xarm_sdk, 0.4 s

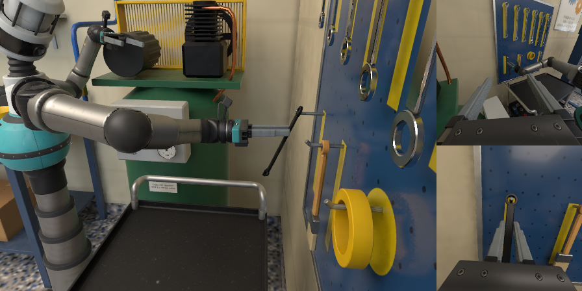R 526 -512 1150, 71 -71 5, -71 -71 0, 17. L 372 105 1341, 24 -96 -12, -96 -25 12, 80. Camera -61 -1003 1434, 55 73 -40, 80 -60 -1
right.set_servo_cartesian([525.9, -512.1, 1150.3, 3.7, -87.3, 131.4])
right.set_gripper_position(185)
left.set_servo_cartesian([371.9, 105.0, 1341.2, 136.3, -80.2, -32.1])
left.set_gripper_position(850)

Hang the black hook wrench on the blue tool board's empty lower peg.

right.set_servo_cartesian([547.2, -533.1, 1140.9, 0.4, -73.1, 134.7])
right.set_gripper_position(2)
left.set_servo_cartesian([371.8, 105.0, 1341.4, 136.3, -80.2, -32.1])
